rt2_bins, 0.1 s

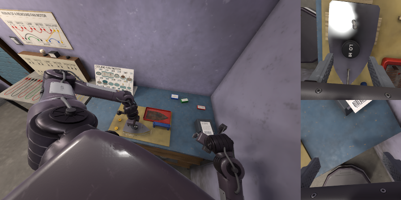R 433 -100 237, 34 0 -94, 0 -100 0, 110. L 321 345 123, 0 0 -100, 91 42 0, 60. Head 36 51. Camera 116 47 837, 51 37 -78, 59 -81 0

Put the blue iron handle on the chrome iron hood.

0 128 128 128 128 128 128 0 135 119 138 128 128 128 144 128 128
